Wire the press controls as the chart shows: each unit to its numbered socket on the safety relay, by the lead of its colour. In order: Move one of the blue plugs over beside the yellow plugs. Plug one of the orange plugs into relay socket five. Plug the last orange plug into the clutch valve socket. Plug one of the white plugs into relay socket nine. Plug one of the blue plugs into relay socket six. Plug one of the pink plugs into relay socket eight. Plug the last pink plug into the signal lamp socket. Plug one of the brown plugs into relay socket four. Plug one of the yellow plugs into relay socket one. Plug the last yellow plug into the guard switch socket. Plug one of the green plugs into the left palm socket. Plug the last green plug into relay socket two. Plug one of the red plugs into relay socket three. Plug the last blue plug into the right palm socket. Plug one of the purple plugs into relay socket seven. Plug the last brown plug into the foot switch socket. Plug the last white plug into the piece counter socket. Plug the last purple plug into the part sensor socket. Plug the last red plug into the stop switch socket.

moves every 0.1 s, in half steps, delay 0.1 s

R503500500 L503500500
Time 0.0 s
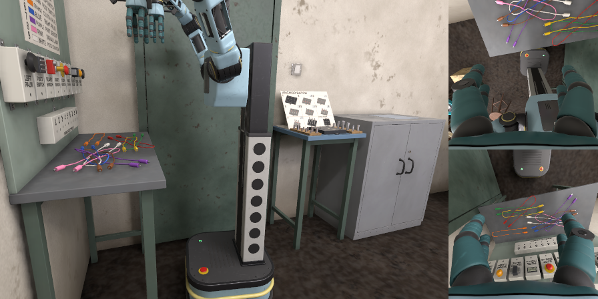C513 R426444566501600500516500401112t519434631i519566631m481566631r481434631e458418629 L427456495500600500485500599112t519566631i519434631m481434631r481566631e486425452

B501502506
B504507521
B507514538
B509518549
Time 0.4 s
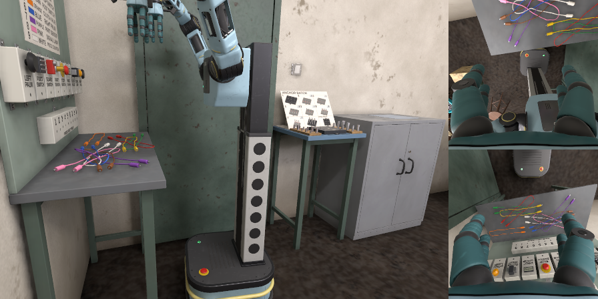C513 R425444561501600500521500402112t519434631i519566631m481566631r481434631e455418626 L429455491500600500480501598112t519566631i519434631m481434631r481566631e488425450

B509519551
B507516545
B505511530
hold
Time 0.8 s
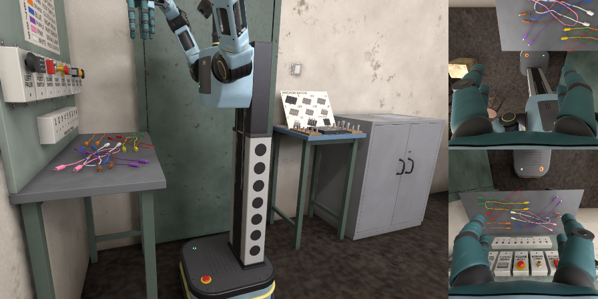C513 R422445537501600501534501406112t519434631i519566631m481566631r481434631e443418608 L436456468500600501466499594112t519566631i519434631m481434631r481566631e501425440

hold
hold
hold
hold
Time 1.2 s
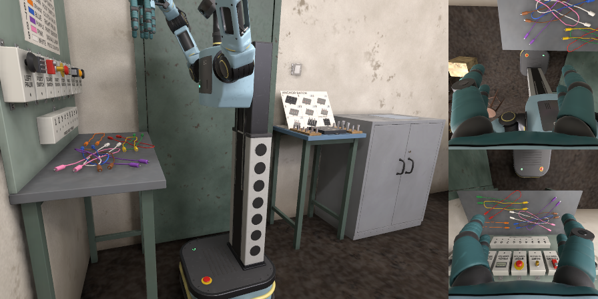C513 R422444539501600500535500406112t519434631i519566631m481566631r481434631e442418606 L437456470500600500466500594112t519566631i519434631m481434631r481566631e503425438

hold
hold
hold
R502498506
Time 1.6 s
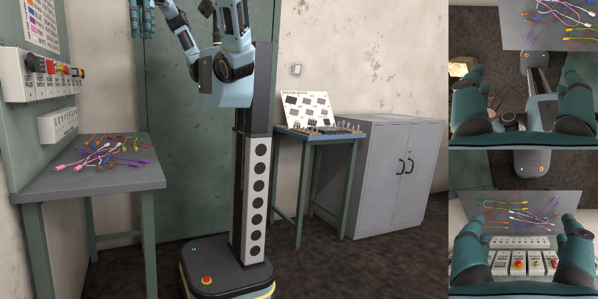C513 R423444537501600501535500406112t519434631i519566631m481566631r481434631e442418606 L437456468500600500466500594112t519566631i519434631m481434631r481566631e503425438

hold
hold
hold
R477544499497500510500t500502500i500498500m500498500r500502500e465524517 L490522485521498492500e479530471
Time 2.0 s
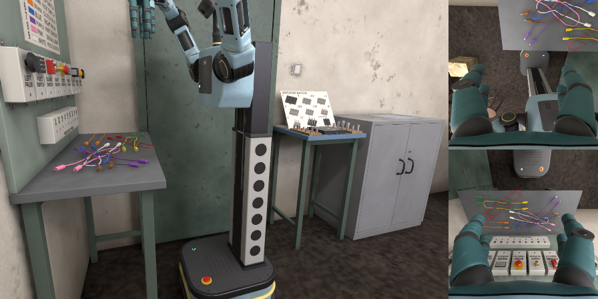C513 R422444538501600500535500406112t519434631i519566631m481566631r481434631e442418606 L437456469500600500466500594112t519566631i519434631m481434631r481566631e503425438

R452590497494500519500t500512500i500488500m500488500r500512500e443544533 L476546473542498483500e464556449
R431622495490500524500e442550543 L466566458558498474500
R424628493490500527500t500511500i500489500m500489500r500511500e460544540 L462574453560496475500
R428628495490500527500t500511499i500490499m500490499r500510499e471538535 L467578450562492476500
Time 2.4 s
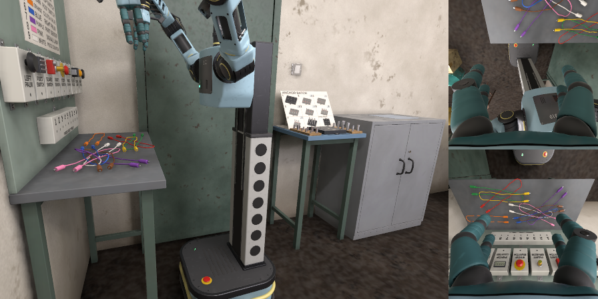C513 R413460537490599497535500406095t519445631i519556632m481556632r481444632e435424610 L432464464511596525464480591112t519566631i519434631m481434631r481566631e498432432

R432626497490500527500t500511500i500489500m500489500r500511500e474536528 L475582447562488481500
R433626496488500528500t500511500i500489500m500489500r500511500e472536522 L480590441561484482500
R431628495488500528500t500512500i500488500m500488500r500512500e472534515 L481598435560480485500
R428628495489500530500t500512500i500489500m500489500r500511500e470534506 L484610426557474484500
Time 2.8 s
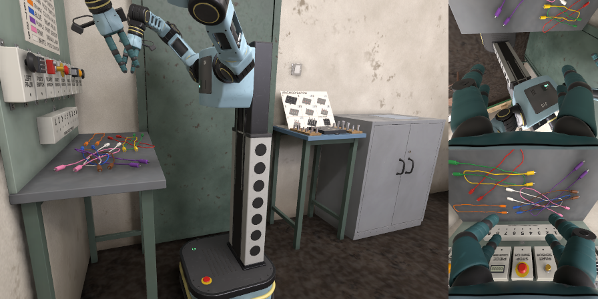C513 R400483535474596491534500406071t519457631i519544631m481544631r481456631e429431616 L428479455519577560453453575112t519566631i519434631m481434631r481566631e493446423

R432622497490500527500t500512500i500489500m500489500r500511500e470530499 L494620419554468486500
R456584500t500512500i500488500m500488500r500512500 L506626415551464489500
R481540501497498510500t500512500i500488500m500488500r500512500 L519628413546460489500e521600471
Rt500505500i500488500m500488500r500512500 L532628414537458491500e525588477
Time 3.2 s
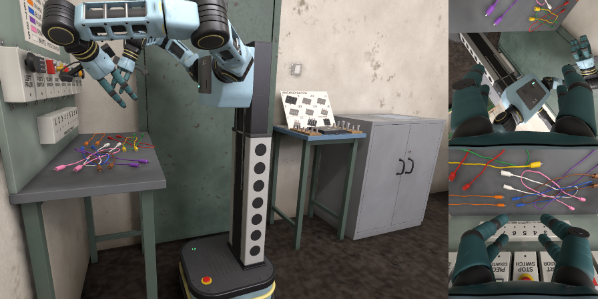C513 R388502534462591486534500406044t519472631i519532631m481532631r481468631e424436616 L426500441510550586437437545112t519566631i519434631m481434631r481566631e493461417

R501500502500500503500t500505500i500494500m500494500r500506500 L545626414529458492500
Ri500494500m500494500r500506500 L552622417524458493500
Rt500507498i500492497m500492497r500508497 L560618418519458492500
Rt500501499i500498499m500498499r500502499 L572612422511460492500
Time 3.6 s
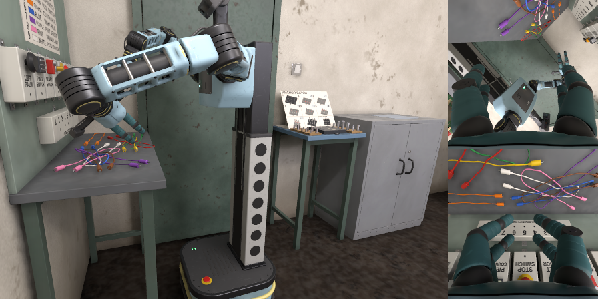C513 R388502534460591486535500406028t519478631i519523631m481523631r481477631e424436616 L433522425489532594426435514112t519566631i519434631m481434631r481566631e499476413

R501500504t500499500 L583606424506460491500
Rt500498501i500502501m500502501r500498501 L592600430500462490500
L595600438499462488500
L592608464505464487500
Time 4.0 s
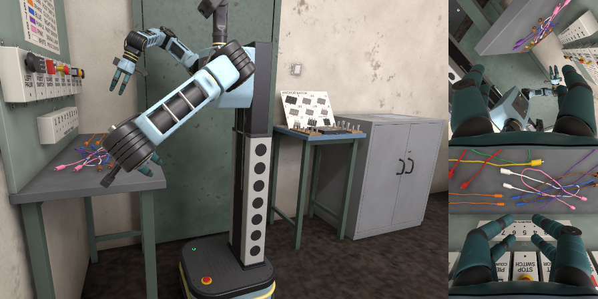C513 R388502534460591486534500406026t519479631i519521631m481521631r481479631e424437616 L447541411468529590422439492112t519566631i519434631m481434631r481566631e507485412

L584618494516468484500
L574624531523472481500
L568624558529476479500
L569620574529474479500
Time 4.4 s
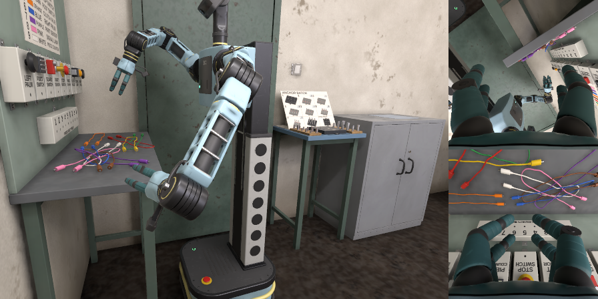C513 R388502534460591486534500406026t519479631i519521631m481521631r481479631e424437616 L461562411453524585419449470112t519566631i519434631m481434631r481566631e511494414

L577614578529472479500
L587608578528470478500
L596602577527470476500
L605594575522470475500
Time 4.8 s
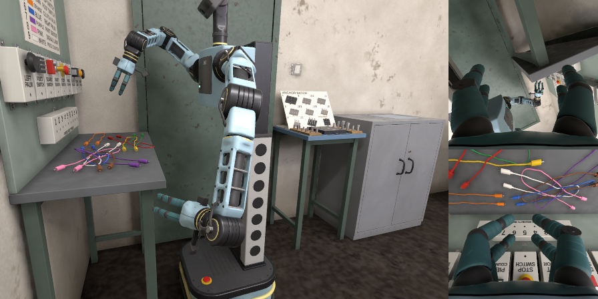C513 R388502534460591486534500406026t519479631i519521631m481521631r481479631e424437616 L477585426440514579422470445112t519566631i519434631m481434631r481566631e515510420

L612586572518468473500
L618576571515466472500
L624570569514466471500
L629560568511468470500
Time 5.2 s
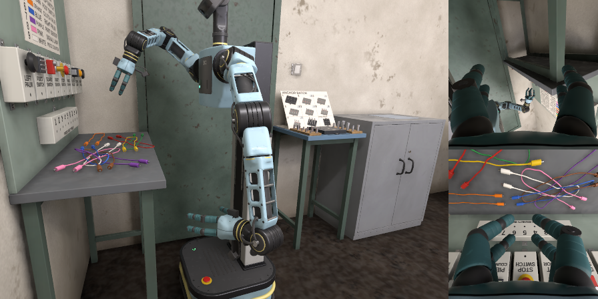C513 R388502534460591486534500406026t519479631i519521631m481521631r481479631e424437616 L494598437428516568430487430112t519566631i519434631m481434631r481566631e522517424

L635550566510468469500
L640538563507468468500e558520540
L643530561504468468500e559516542
L645522559502468469500e561512545
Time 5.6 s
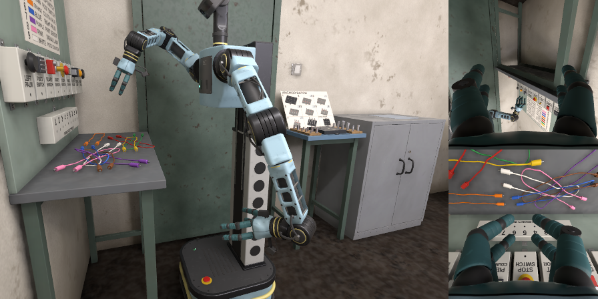C513 R388502534460591486534500406026t519479631i519521631m481521631r481479631e424437616 L518607448420526554445503416112t519566631i519434631m481434631r481566631e532523432

L637516555502470469500
L595508538502480479500
L547502518
hold
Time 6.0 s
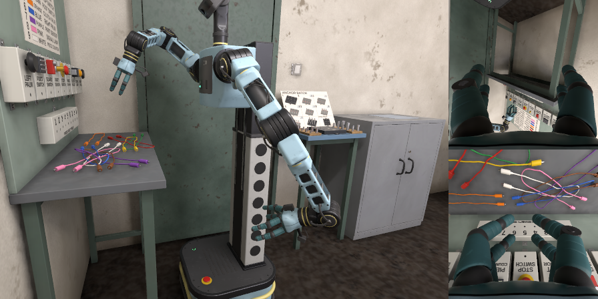C513 R388502535460591486534500406026t519479631i519521631m481521631r481479631e424437616 L539610456417538541461512409112t519566631i519434631m481434631r481566631e543525440

L501500502
hold
hold
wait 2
R501498504
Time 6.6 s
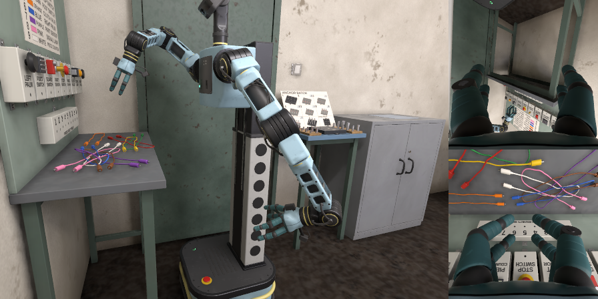C513 R388502534460591486534500406026t519479631i519521631m481521631r481479631e424436616 L540610456417539541461513409112t519566631i519434631m481434631r481566631e544525440

hold
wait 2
R501500502 L501500502
R501510502e500510500 L501510502e499510498
R501528502e500526500 L501526502e499526498
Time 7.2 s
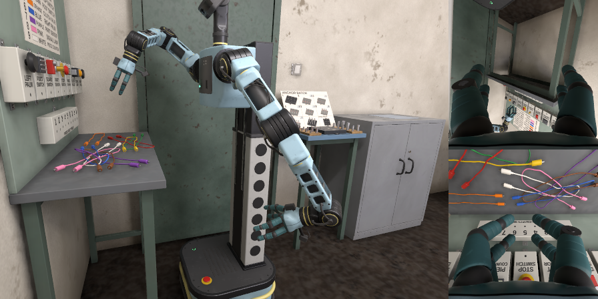C513 R388502535460591486534500406026t519479631i519521631m481521631r481479631e424437616 L540610456417539541461513409112t519566631i519434631m481434631r481566631e544525440

R501544502e500542500 L501544502e500544500
R501550502e500552500 L501552502e500552500
R501548502e501550502 L501550502e498550497
R501536502e501538502 L500536500e498536497
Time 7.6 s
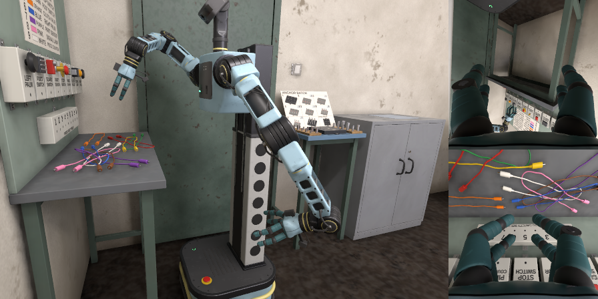C513 R388509535460591486534500406026t519479631i519521631m481521631r481479631e424443616 L540616456417539541461513409112t519566631i519434631m481434631r481566631e544532441

hold
hold
hold
hold
R487528495500524503500
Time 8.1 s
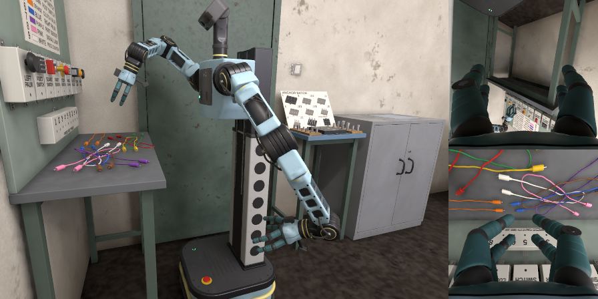C513 R388513535460591486534500406026t519479631i519521631m481521631r481479631e424448616 L540621456417539541461513409112t519566631i519434631m481434631r481566631e543536440

R470556489499550508500e472500436
R460576482500566510500e459512411
R455582478498570511500e458520400
R447586474498566511500e455540397
